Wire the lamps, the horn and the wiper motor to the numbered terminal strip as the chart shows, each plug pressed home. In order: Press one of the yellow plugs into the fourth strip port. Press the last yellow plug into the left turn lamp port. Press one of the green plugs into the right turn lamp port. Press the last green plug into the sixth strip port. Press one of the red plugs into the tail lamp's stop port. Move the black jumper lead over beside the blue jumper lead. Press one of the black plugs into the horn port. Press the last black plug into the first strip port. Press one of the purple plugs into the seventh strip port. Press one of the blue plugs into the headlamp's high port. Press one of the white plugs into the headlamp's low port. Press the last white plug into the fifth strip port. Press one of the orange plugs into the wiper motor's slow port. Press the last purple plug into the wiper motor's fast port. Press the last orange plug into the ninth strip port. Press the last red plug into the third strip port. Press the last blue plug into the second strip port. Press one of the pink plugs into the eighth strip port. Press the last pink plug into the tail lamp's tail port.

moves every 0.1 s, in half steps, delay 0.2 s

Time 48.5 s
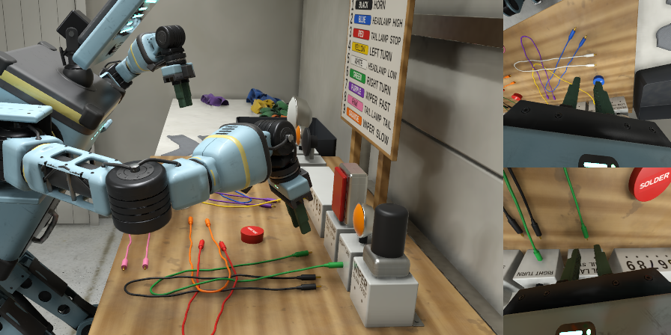C517 R530615511532594513461500592026e458575450 L449579663523597489543500590026e381566706

R502544500500498502500
R500552500500498502500
R500552500
R500544500
R500530500
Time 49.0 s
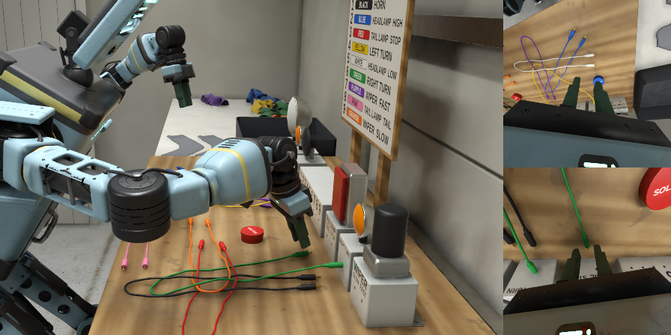C517 R530625511531594513461500592026e458579450 L449579663523597489543500590026e381566706

R500520500
R502510500
hold
R500504500
R500504500500498500474
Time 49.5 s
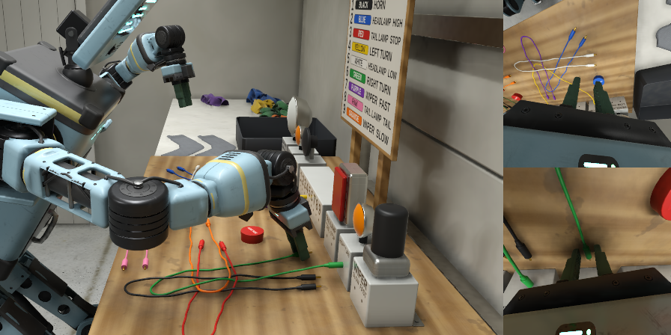C517 R530631511531594513461500592026e457583450 L449579663523597489543500590026e381566706

hold
hold
hold
hold
hold
hold
